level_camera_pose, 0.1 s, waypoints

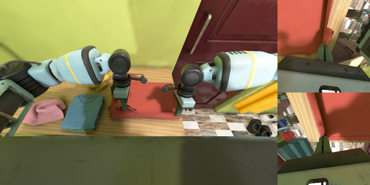R 195 444 174, 0 94 -35, 3 35 93, 3. L -66 395 188, -2 94 -35, -3 -35 -94, 4. Base. Head 0 56. Camera 485, 0 83 56, 100 0 0
R549611294500594465503535593003 L484599297498594465497465406004 B500500500 E500500

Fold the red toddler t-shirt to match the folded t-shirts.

R549611297500591458503542591005 L484601305498593464497464407005 E500498
